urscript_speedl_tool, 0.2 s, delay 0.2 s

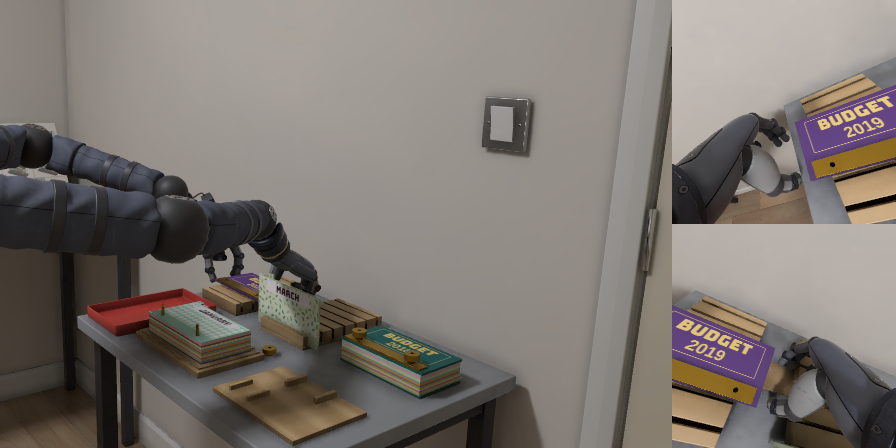R -77 452 1334, -12 98 17, 84 1 55, 50, tips 15 14 124, 24 79 126, 6 79 125, -10 40 66, -22 39 60. L -233 452 1517, 15 98 -14, -66 -1 -75, 50, tips 16 -14 125, 23 -79 125, 6 -79 125, -10 -40 66, -22 -39 60. Base. Camera 482, 1 21 98, 100 -4 0

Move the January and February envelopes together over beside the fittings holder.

speedl(in_tool([0.031, -0.008, -0.199, 0.00, 0.00, 0.00]), a=5) # right
rq_move(124) # right
set_thumb([-0.004, 0.005, 0.000]) # right
set_index([-0.002, -0.005, 0.000]) # right
set_middle([0.000, 0.000, 0.000]) # right
set_ring([0.000, 0.000, 0.000]) # right
set_little([0.000, 0.000, 0.000]) # right
speedl(in_tool([0.044, 0.010, -0.203, 0.00, 0.00, 0.00]), a=5) # left
rq_move(124) # left
set_thumb([-0.004, -0.008, 0.001]) # left
set_index([0.000, 0.000, 0.000]) # left
set_middle([0.000, 0.000, 0.000]) # left
set_ring([0.000, 0.000, 0.000]) # left
set_little([0.000, 0.000, 0.000]) # left
set_base([0.000, 0.000, 0.00])
